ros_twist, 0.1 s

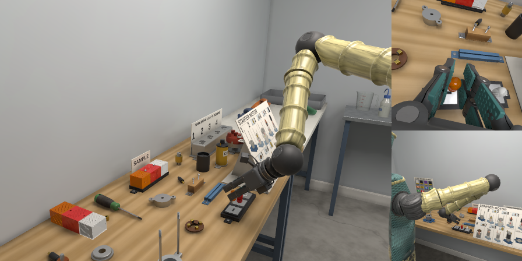R 594 -207 947, 71 -16 -68, -21 -98 1, 18. Camera 284 647 1435, 45 -84 -31, -88 -48 3

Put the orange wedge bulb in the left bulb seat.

twist: {linear: {x: -0.010, y: 0.008, z: -0.048}, angular: {x: 0.00, y: 0.00, z: 0.00}}
gripper: {position: 0.009}
